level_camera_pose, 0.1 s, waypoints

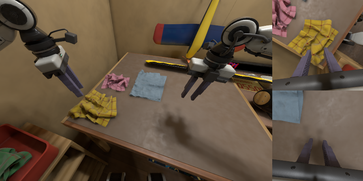R 243 317 281, -8 100 2, 95 9 -29, 32. L -249 280 283, 10 99 4, 38 -1 -93, 42. Base. Head 0 45. Camera 1230, 0 71 71, 100 0 0
R561579320492600502595509471032 L438570321510599504538499407042 B500500500 E500500

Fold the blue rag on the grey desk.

R552581329492600503595509471032 L457573332515599502515500401042 E501500
